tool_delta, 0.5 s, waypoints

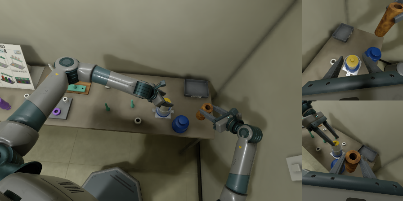R 341 823 362, -35 64 68, 89 0 46, 54. L 147 903 451, 58 79 21, 45 -10 -89, 76. Base. Camera 1076, 5 90 44, 100 -6 0

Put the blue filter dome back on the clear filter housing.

R434522518499499500490 L516546498522470391500 B500500500
